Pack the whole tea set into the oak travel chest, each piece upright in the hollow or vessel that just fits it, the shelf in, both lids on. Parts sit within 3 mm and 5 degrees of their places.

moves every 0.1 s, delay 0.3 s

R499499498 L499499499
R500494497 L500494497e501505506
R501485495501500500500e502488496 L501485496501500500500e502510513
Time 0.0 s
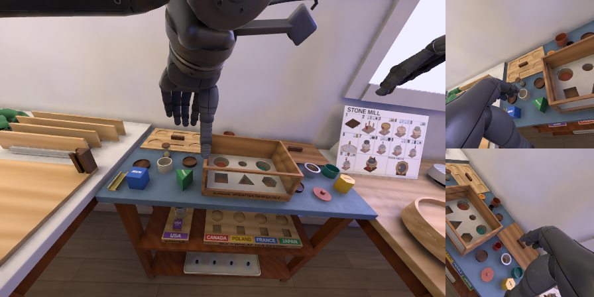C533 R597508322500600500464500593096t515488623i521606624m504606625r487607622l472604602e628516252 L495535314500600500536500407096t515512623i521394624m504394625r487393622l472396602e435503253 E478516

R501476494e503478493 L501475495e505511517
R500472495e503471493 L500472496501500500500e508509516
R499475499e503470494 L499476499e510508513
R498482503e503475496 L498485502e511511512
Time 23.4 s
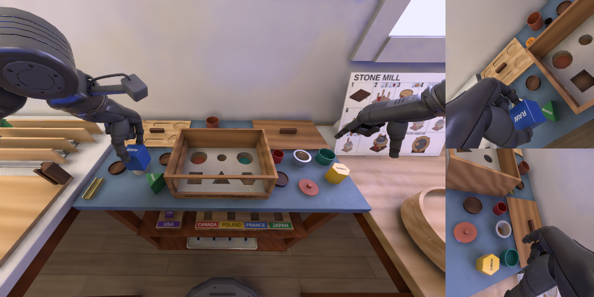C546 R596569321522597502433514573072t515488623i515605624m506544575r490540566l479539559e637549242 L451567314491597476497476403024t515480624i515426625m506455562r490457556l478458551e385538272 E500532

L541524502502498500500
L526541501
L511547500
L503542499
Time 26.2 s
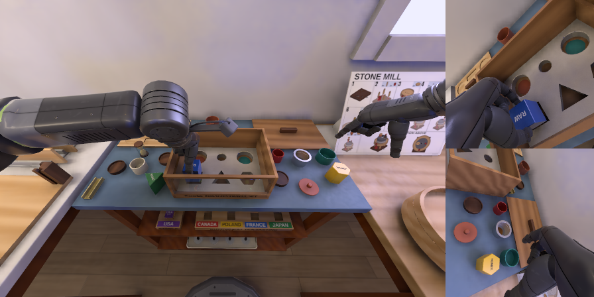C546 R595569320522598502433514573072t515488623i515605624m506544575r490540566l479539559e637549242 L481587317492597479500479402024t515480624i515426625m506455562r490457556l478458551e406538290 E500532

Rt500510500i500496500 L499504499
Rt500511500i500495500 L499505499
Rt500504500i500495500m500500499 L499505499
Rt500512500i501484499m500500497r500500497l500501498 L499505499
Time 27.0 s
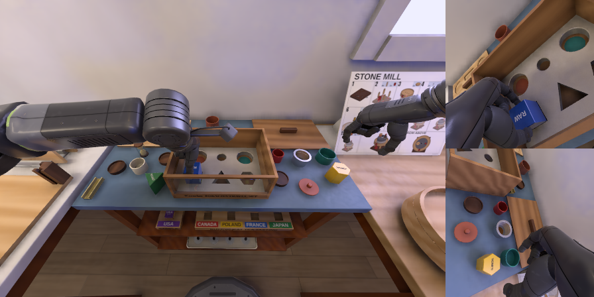C546 R595570320522597502433514573033t515512625i516576625m506544573r490540565l479539558e637549242 L481590317492597479500479402024t515480624i515426625m506455562r490457556l478458551e406540290 E500532

Ri500505500 L499505499
L499505499
L499504499
hold
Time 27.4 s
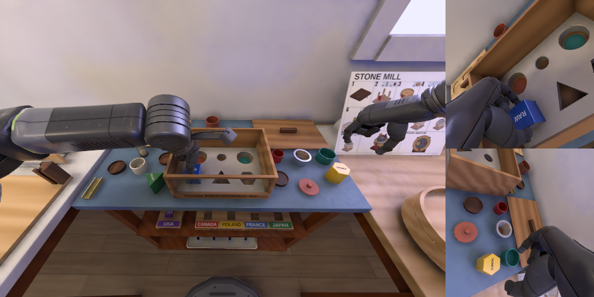C546 R595570320522598502433514573035t515512625i515581625m506544574r490540566l479539560e637549242 L481592317492597479500479402024t515480624i515426625m506455562r490457556l478458551e406541290 E500532

hold
hold
R499507499 L500500499t500490498i501511498
R499515499500499500500 Lt500497500i500504500
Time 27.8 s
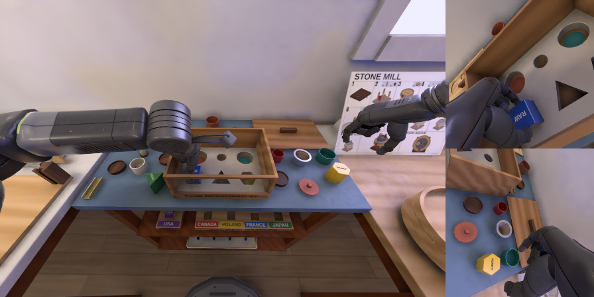C546 R595570320522598502433514573037t515511625i515583625m506544574r490540566l479539560e637549242 L481594317492597479500479402024t515480624i515426625m506455562r490457556l478458551e406542291 E500532

R499522498 Lt500501500i500499500
R499523498 Lt500501500i500499500
R499524499 Lt500501500i500498500
R499524499 Lt500502500i500498500
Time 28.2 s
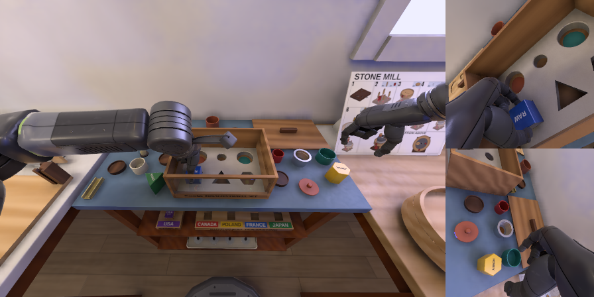C546 R595574320522598502432514572037t515511625i515583625m506544574r490540566l479539560e637550240 L481594317492597479500479402026t515481624i515425625m506455562r490457556l478458551e406542291 E500532

R499524499 Lt500503500i500497500
R499524499
R499524499 Lt500502500m500501505r500500503l500500502
R499522499t500503500i500497500 Lm500502507r500501504l500501503
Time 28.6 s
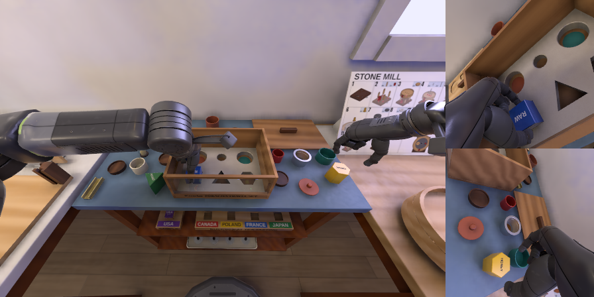C546 R595584320522598502432514572037t515511625i515583625m506544574r490540566l479539560e638552237 L481594317492597479500479402029t515483624i515423625m506455562r490457556l478458551e406542291 E500532

R499518499t500509500i500492500 Lm500501509r500502507l501503504
R499513499t500512500i500488500 Lm500500506r500501504l501502505
R499506499t500502500i500498500 Lm500499504r500499503l500500503
Rt500505499i500495499m500500498r500500499l500500499 Lm500500502r500500502l500500503
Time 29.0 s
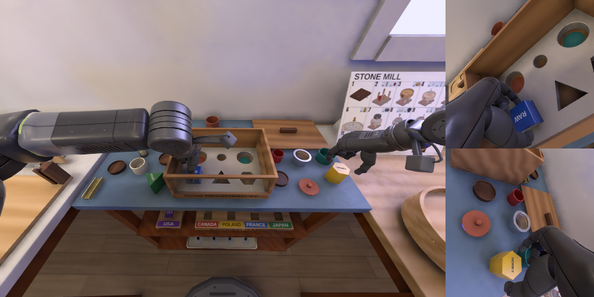C546 R595592320522598502432514572037t515511625i515583625m506544574r490540566l479539560e638553236 L481594317492597479500479402031t514485624i515421625m506457567r490457559l478459553e406542291 E500532

Rt501511498i501490498m500500497r500500497l501500497 Lm500500502
Rt501513498i501487498m500500497
Rt501515497i502485497m500500497r500500497l501501497 Lr500501501l501500501
Rm500500497r500500497l501500497
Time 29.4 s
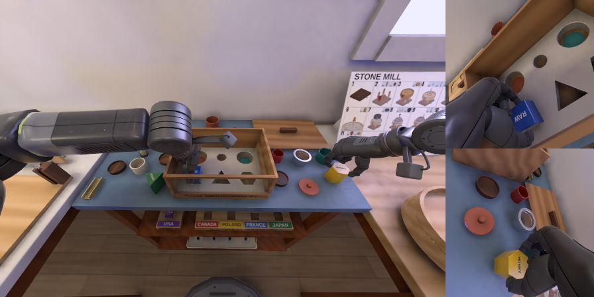C546 R595596320522598502432514572027t515518625i515576625m506544574r490540566l479539559e638554236 L481594317492597479500479402032t514485624i515421625m506456573r490458564l478460557e406542291 E500532

Rm500500497r500500497l500500498 Lr500501501
R499492499501499500500m500500497r500500497l500500498 L499494499r500500501
R499481499 L499483499r500500501
R495466499500498500500m500500497r500501497l500501498e499492507 L499468500
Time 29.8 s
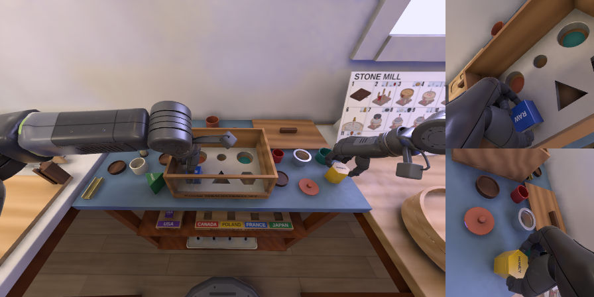C546 R595596320522598502432514572025t515519624i516575625m506544570r490540562l479540555e638554236 L481594317492597479500479402032t514485624i515421625m506457574r490459565l479461559e406542291 E500532

R488453498500498500500e497489513 L499455499
R476450497500497500500m500500497l500501498 L500451505501502500500
R461459496500496500500m500501498r499501499 L502455516502505501500e508477498
R449470496500495501500 L505467531503509501500t500506500i500495500
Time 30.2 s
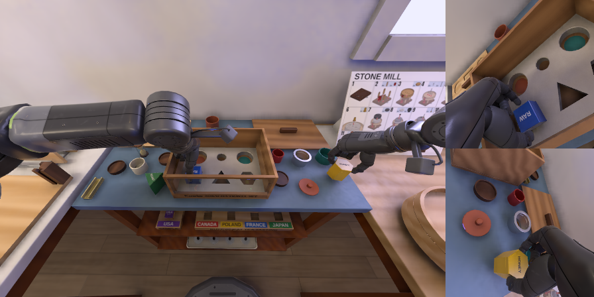C546 R595590320522598503431513571025t515520624i516575625m506544566r491540559l479540553e638553236 L481588317492597479500479402032t514485624i515421625m506457574r490460566l479461559e406539290 E500532

R443477496500496501500 L507482544504512502500t500511500i500489500
R442482494500496500500i501485497r500502499l500501499 L507496551505514502500
R441482494501496500500 L507502554506514502500
R441482494500496500500e478483537 L507504554506514501500e516508510
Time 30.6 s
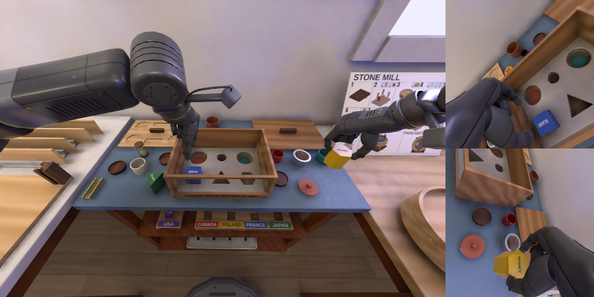C546 R579573320521598505427512567025t515520624i516575625m506545563r490541557l478541551e634548250 L482571326489598483492482402036t514488624i514418625m506457574r490460566l479461559e410531291 E500532

R441482494500496501500 L507504554506514501500e519507510
R441482494500496501500 L508504554506514502500e523508511
R441483494501496501500 L508504554507514502500e526510512
R442489495501496501500 L508506554506514502500e528511511
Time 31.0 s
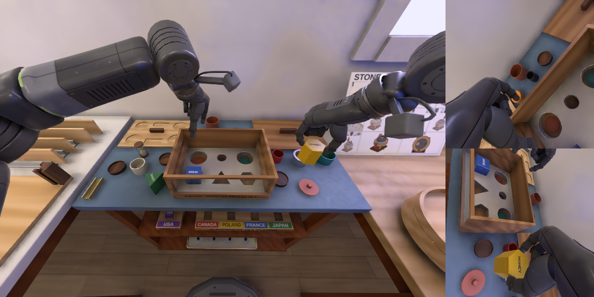C546 R555566318521598506423512563025t515519624i516575625m506545563r490543556l478542550e625541264 L486571347484598491473487404048t515496624i514410625m506457574r490460566l479461559e417534294 E500532

R444500495500496501500 L507507554506514501500e531512511
R455519495500496500500 L507512552506514501500e534515511
R473539497501496500500 L507521548507514501500e534519510
R489549498501496501500 L506527538506513502500
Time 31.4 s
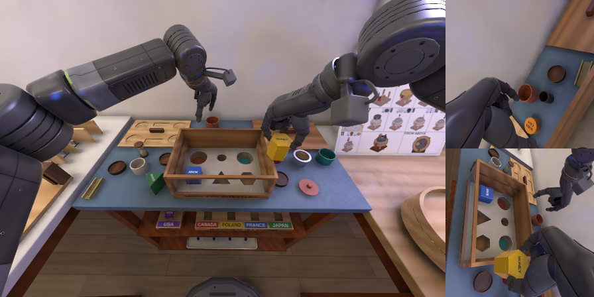C546 R535562316519598507420511560025t515520624i515575625m506545563r490543556l478542550e616536275 L489573367481598500458492410048t515496624i514410625m506457574r490460566l479461559e425537298 E500532

R497547498 L505531525506511502500
R499537498500498501500 L503529513505508501500
R499525499 L500523505503506500500
R499513499 L499513501502504500500
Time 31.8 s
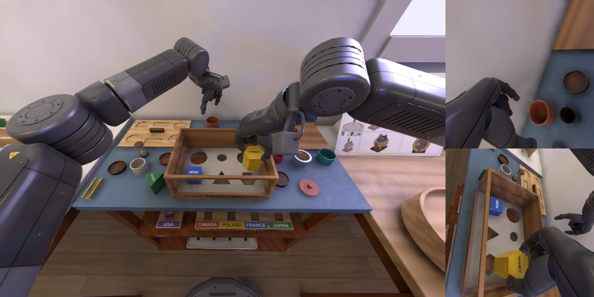C546 R523575315519598509417511555025t515520624i515575625m506545563r490543556l478542550e609539282 L492580386480597511442497419048t515496624i514410625m506457574r490460566l479461559e438543301 E500532

R500505499 L499505499
hold
hold
hold
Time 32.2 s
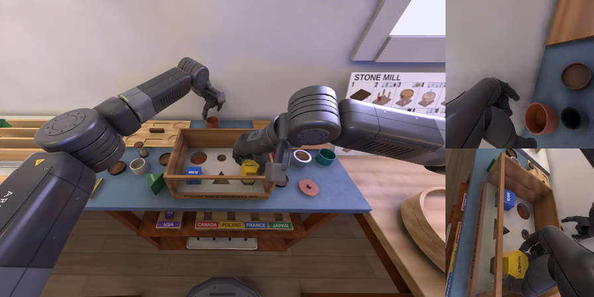C546 R522586315518598509416511554025t515520624i515575625m506545563r490543556l478542550e610546282 L492590390480597517435500424048t515496624i514410625m506457574r490460566l479461559e439549302 E500532

R499498499
hold
hold
L500499498
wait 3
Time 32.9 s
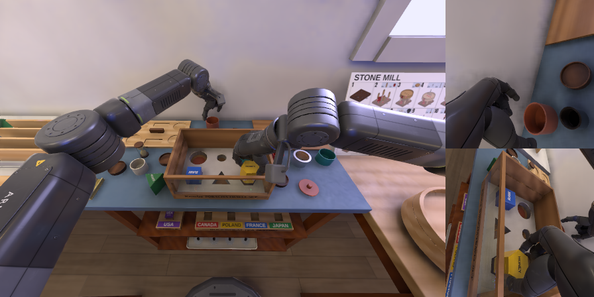C546 R523587315518598509416510554025t515520624i515575625m506545563r490543556l478542550e610546282 L492590390480597517434500424048t515496624i514410625m506457574r490460566l479461559e439550302 E500532

R500499499
R500501499
R500502499
R499504499
R499504499
R499504499
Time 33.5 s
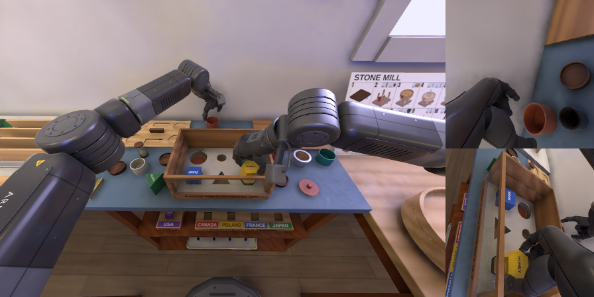C546 R523587315518598509416510554025t515520624i515575625m506545563r490543556l478542550e611546282 L492591390480597517434500424048t515496624i514410625m506457574r490460566l479461559e439550302 E500532

R500504499
R500505499
R500505499
R499505499
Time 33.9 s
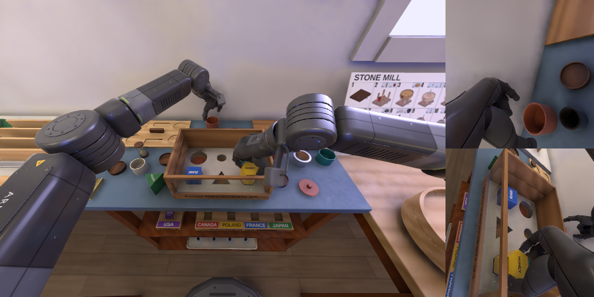C546 R523589315518598509416510554025t515520624i515575625m506545563r490543556l478542550e611547282 L492591390480597517434500424048t515496624i514410625m506457574r490460566l479461559e439550302 E500532

R499504499
R499504499
R499504499
R500505499
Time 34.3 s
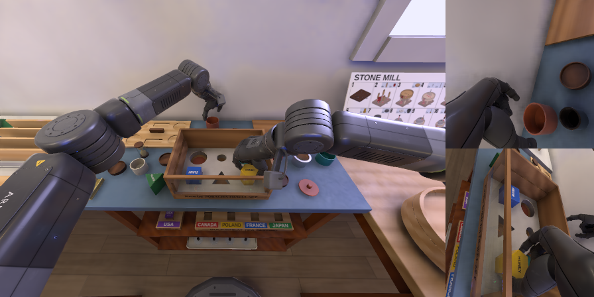C546 R523591315518598509416510554025t515520624i515575625m506545563r490543556l478542550e611549282 L492591390480597517434500424048t515496624i514410625m506457574r490460566l479461559e439550302 E500532

R500503499
hold
R499499499
hold
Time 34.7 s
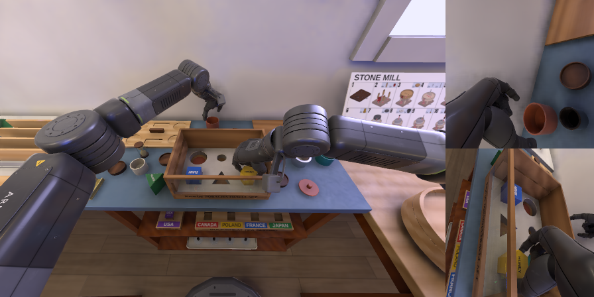C546 R523594315518598509416511554025t515520624i515575625m506545563r490543556l478542550e611550282 L492591390480597517434500424048t515496624i514410625m506457574r490460566l479461559e439550302 E500532

hold
R499499499t500507499i500493499 L499505498
R499500499t500499500i500499500 L499511498
Ri500501500 L499516498
Rt500499500i500502500 L499516499t500497500i500503500
Rt500499500i500502500 L499514499t500491500i500509500
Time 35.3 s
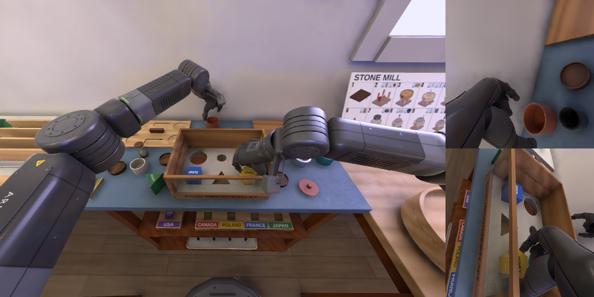C546 R523594315518598509416510554026t515519624i515575625m506545563r490543556l478542550e611550282 L492591390480597517434500424048t515496624i514410625m506457574r490460566l479461559e439550302 E500532

Rt500497500i500502500 L499510499t500496500i500503500
Lt501494500i501505500m500500499r500500499
Rm500499503r500499502l500499501 Lt501489500i501510500m500500497r500500497l500500498
Ri500501500m500500506r500500504l501498505 Lt501485499i501515499l500500497
